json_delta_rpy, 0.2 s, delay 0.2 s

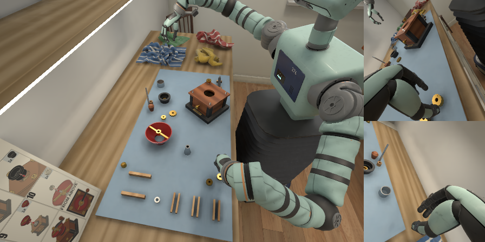R 570 -320 203, 0 0 -100, 97 26 -1, 17, tips 12 24 105, 18 54 105, 3 54 105. L 445 321 52, 0 -1 -100, -17 99 -1, 20, tips 12 -17 105, 13 -62 106, 5 -37 62. Camera 598 555 594, -6 -65 -76, -100 9 0

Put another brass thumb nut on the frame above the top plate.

{"right": {"grip": 0.22}, "left": {"position": {"x": 0.1, "y": 0.1, "z": -6.8}}}
